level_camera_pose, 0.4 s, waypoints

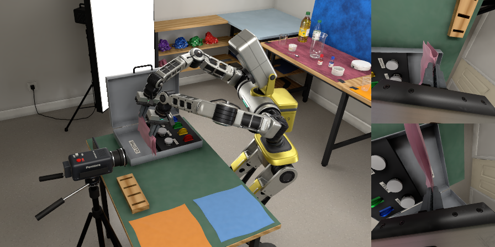R -194 939 1535, -35 94 2, -88 -31 -36, 3. L -127 939 1369, -35 94 2, -88 -32 -36, 5. Base. Camera 1130, 2 54 84, 100 -3 0
R451735634465594502412469464003 L468735592465594502412468464005 B500500500

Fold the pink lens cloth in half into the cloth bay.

R436737641456590497417459462000 L455737600456590498417459462007
